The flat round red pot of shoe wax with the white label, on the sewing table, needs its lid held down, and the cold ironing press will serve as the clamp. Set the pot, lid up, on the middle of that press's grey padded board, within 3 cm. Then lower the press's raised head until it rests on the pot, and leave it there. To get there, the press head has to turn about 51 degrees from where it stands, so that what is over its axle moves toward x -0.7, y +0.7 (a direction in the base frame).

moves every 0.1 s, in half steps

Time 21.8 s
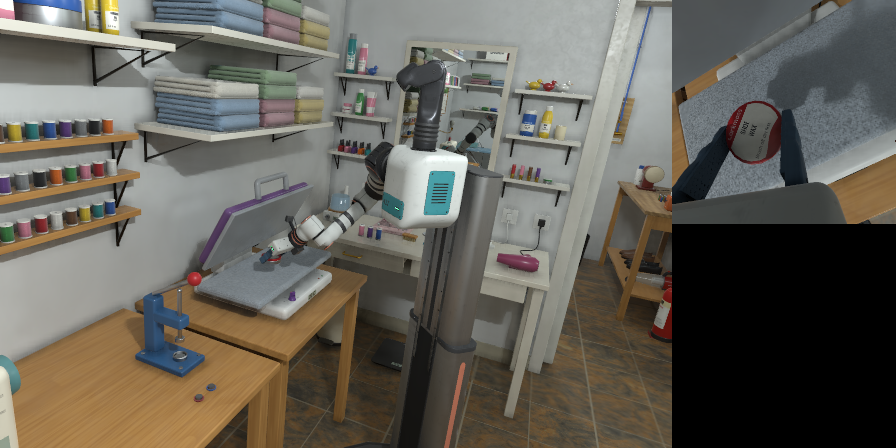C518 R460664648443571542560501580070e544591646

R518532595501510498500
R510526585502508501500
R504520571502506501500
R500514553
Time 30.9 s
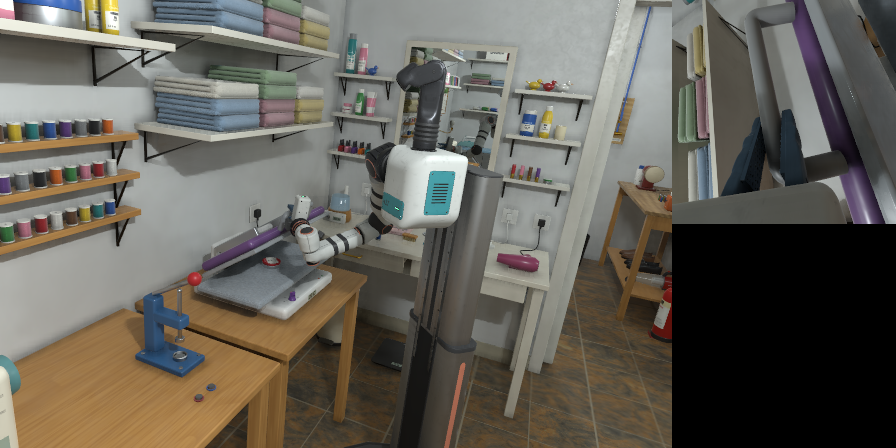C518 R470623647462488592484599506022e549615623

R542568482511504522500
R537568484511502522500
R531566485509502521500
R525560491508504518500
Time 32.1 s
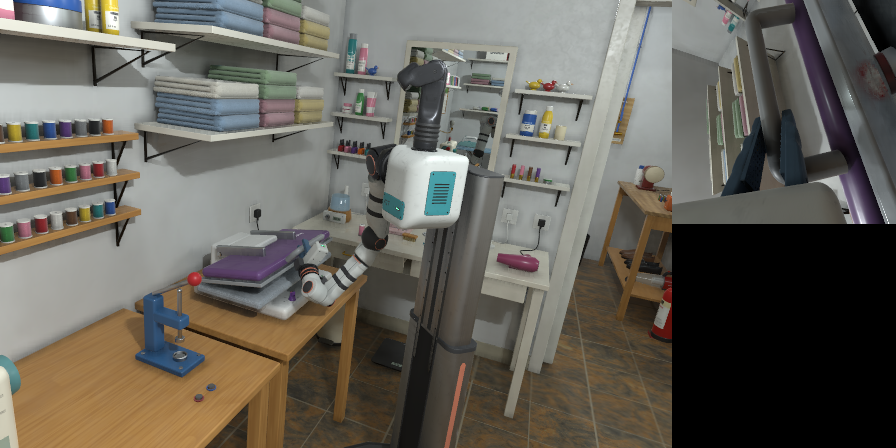C518 R482649641471463588451585520022e543623604

hold
hold
R502508501499502497532
hold
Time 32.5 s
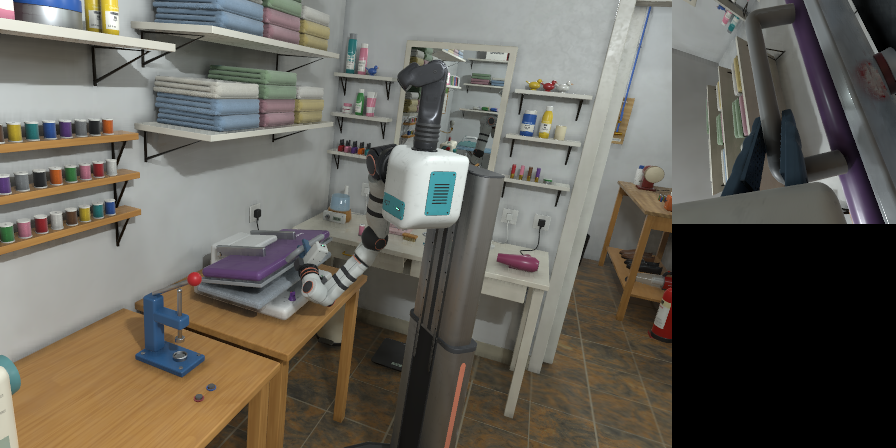C518 R482649641471463588452585520023e543623604

hold
hold
hold
hold
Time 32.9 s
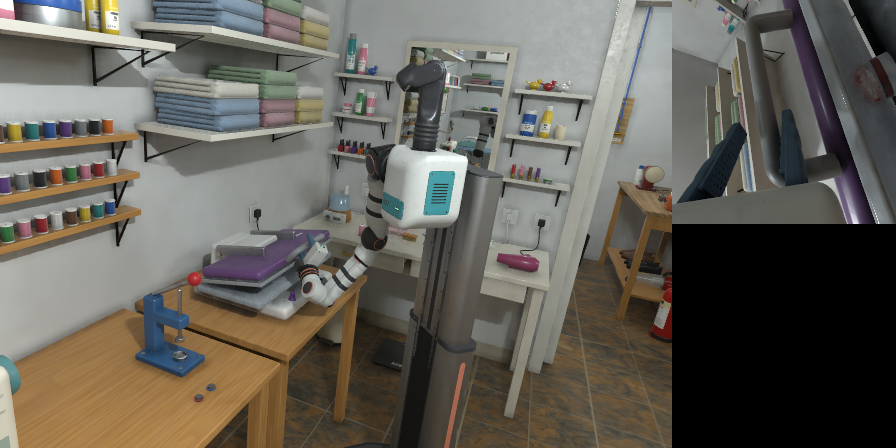C518 R482650642472463589453586520054e543623603

R501500494
R503510483
R509516468
R521516454
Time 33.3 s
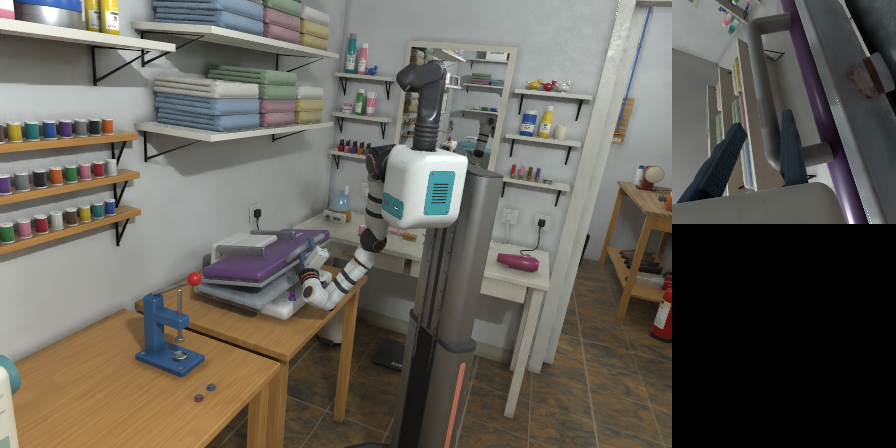C518 R483652637472463589453586520054e542624600

R535510446
R549504445
R555498451498500499500
R552492460
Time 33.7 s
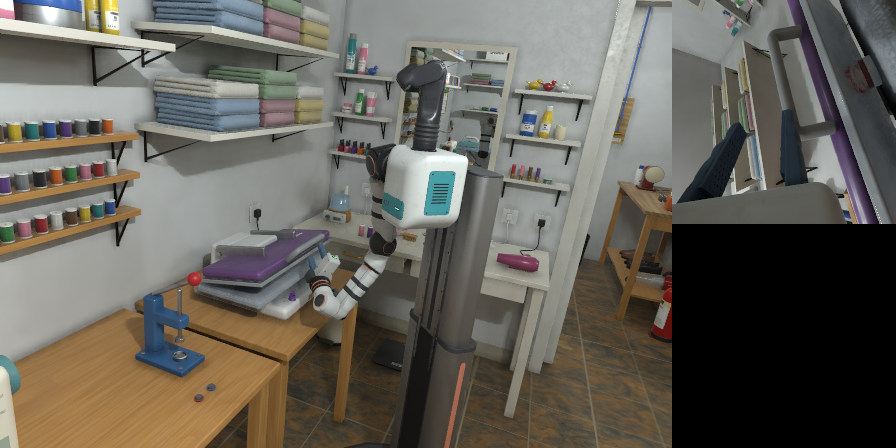C518 R492653627471464589453586519054e549624595

R544490470
R534492480
R524492486
R514494492
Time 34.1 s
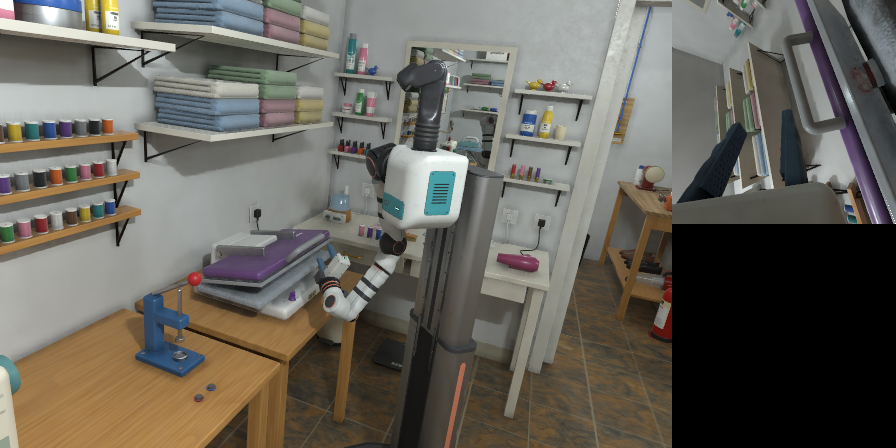C518 R501651622471465589453586519054e557623593

hold
hold
R498500499501500498500
hold
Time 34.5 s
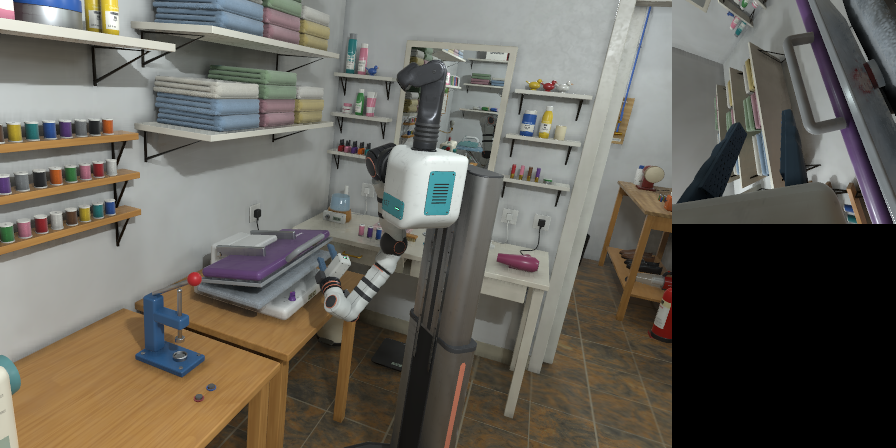C518 R501651622471464589453586519054e557623593

R499500497
hold
hold
hold
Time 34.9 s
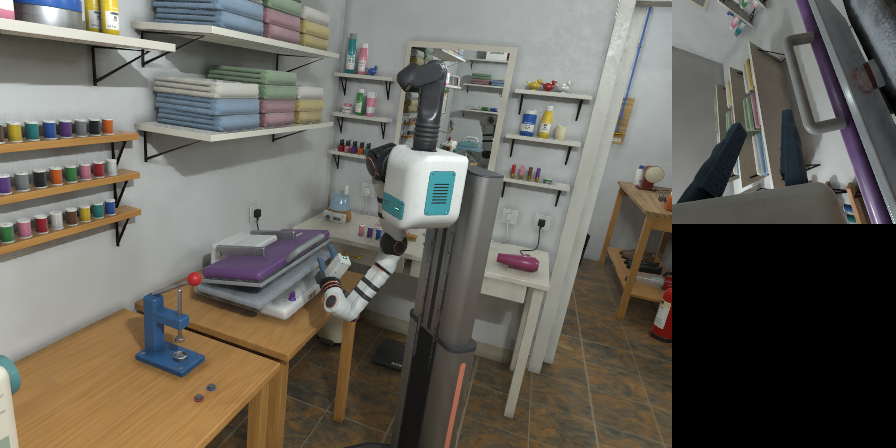C518 R501651622471464589454586520054e557623593

hold
hold
hold
hold
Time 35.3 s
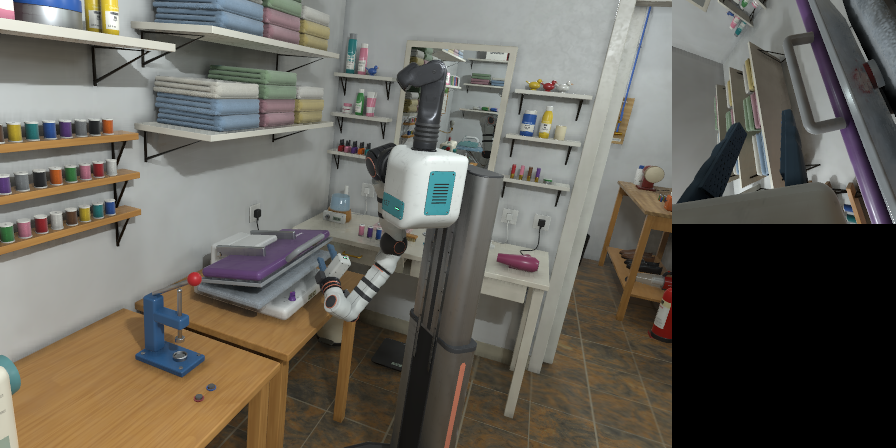C518 R501651622471464589454586520054e557623593

done
